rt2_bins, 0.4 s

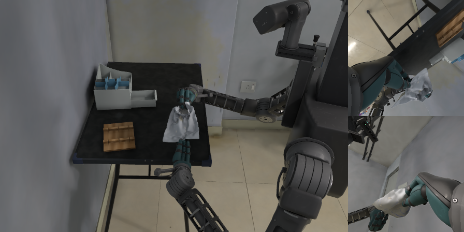R 503 -140 944, -21 96 -20, 31 26 92, 0, tips 11 38 126, 23 47 125, 6 53 127, -10 43 56. L 461 28 899, 24 -88 40, -11 39 91, 0, tips 16 -43 125, 22 -54 127, 4 -44 123, -12 -47 122. Base. Camera 175 896 1737, 27 -74 -61, -94 -35 2

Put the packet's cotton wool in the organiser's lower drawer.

0 129 124 129 128 128 128 254 128 128 128 128 128 128 128 128 128 128 128 128 127 132 127 128 128 128 255 128 128 128 128 128 128 128 128 128 128 128 128 128 128 128
